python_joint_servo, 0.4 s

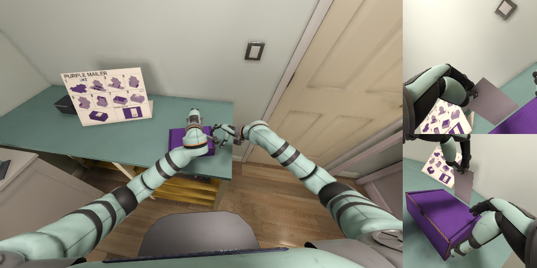R joints 26 39 -31 105 70 -54 38, 474 -99 117, -2 52 -86, 91 37 20, 80, tips 12 -7 104, 18 86 105, 4 86 105. L joints 33 6 -45 102 -14 -89 85, 527 0 202, 67 5 -74, -74 -5 -67, 0, tips 13 -35 102, 17 -41 104, 3 -42 104. Torso joints 347. Base. Head -3 49. Camera 90 -7 623, 63 -3 -77, -5 -100 0
right.servo_j([0.446, 0.683, -0.542, 1.833, 1.225, -0.944, 0.668])
right.gripper.move(0.080)
right.move_thumb(0.012, -0.007, 0.104)
right.move_index(0.018, 0.086, 0.105)
right.move_middle(0.004, 0.086, 0.105)
left.servo_j([0.582, 0.109, -0.782, 1.786, -0.243, -1.553, 1.489])
left.gripper.move(0.000)
left.move_thumb(0.013, -0.035, 0.102)
left.move_index(0.017, -0.041, 0.104)
left.move_middle(0.003, -0.042, 0.104)
torso.move(0.347)
base.move(0.000, 0.000, 0.000)
head.move(-0.051, 0.848)

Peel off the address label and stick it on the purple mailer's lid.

right.servo_j([0.446, 0.684, -0.542, 1.832, 1.227, -0.943, 0.666])
left.servo_j([0.582, 0.111, -0.779, 1.787, -0.236, -1.549, 1.485])
left.move_thumb(0.016, -0.056, 0.092)
left.move_index(0.015, -0.018, 0.088)
left.move_middle(0.005, -0.030, 0.096)
